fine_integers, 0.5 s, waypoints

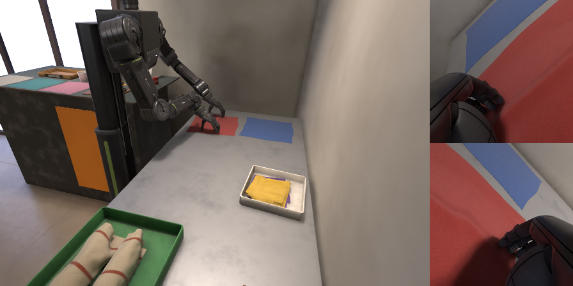R 377 102 812, 3 0 -100, 99 -12 3, 74, tips 12 -5 104, 18 82 106, 3 82 105, -10 82 102, -23 83 89. L 402 316 812, 3 0 -100, -99 12 -3, 73, tips 12 4 104, 18 -81 105, 3 -82 105, -11 -83 103, -23 -81 89. Base. Camera 438 -1103 1383, -2 88 -48, 100 4 3
37700,10201,81194,23358,20707,321,7409,1192,-468,10409,1773,8181,10558,297,8221,10545,-1035,8205,10206,-2314,8258,8862,40240,31608,81238,-20709,23307,-386,7319,1225,397,10423,1763,-8148,10528,343,-8216,10533,-1079,-8261,10251,-2311,-8111,8931,0,0,0

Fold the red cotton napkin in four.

37605,10149,80802,23288,20633,406,5292,1270,423,10443,1769,7217,10565,299,7069,10549,-1031,6831,10208,-2301,7007,9170,40203,31652,81080,-20693,23281,-435,3686,1285,-2256,10325,1759,-6378,10531,348,-6909,10537,-1076,-6749,10252,-2294,-6858,9170,-1,-7,0
